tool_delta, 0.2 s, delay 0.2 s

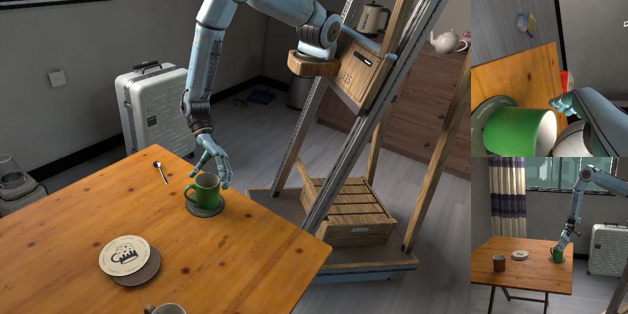R -45 608 732, -25 78 -57, 92 0 -40, 96, tips 15 -11 123, 21 104 125, 4 104 125, -13 105 121, -28 103 103. Camera 1338, 4 58 82, 100 -6 0

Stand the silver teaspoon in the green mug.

R465500441500500500500t500500500i500499501m500500500r500500500l500500500
